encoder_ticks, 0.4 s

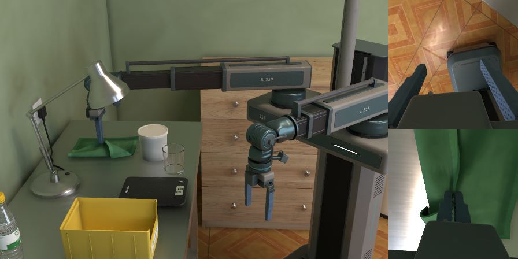R joints 38 168 164 0 -90 8, 628 -619 56, 0 1 -100, -72 -69 -1, 3. L joints -7 52 26 0 -90 0, 526 111 57, 0 0 -100, -13 -99 0, 80. Torso joints 706. Camera 1428 889 873, -59 -69 -42, -76 65 -2
2481,168,164,2053,1020,2142,3,1969,52,26,2050,1025,2043,80,706

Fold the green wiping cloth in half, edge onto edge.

2484,168,164,2053,1020,2138,0,1969,52,26,2050,1025,2043,80,706
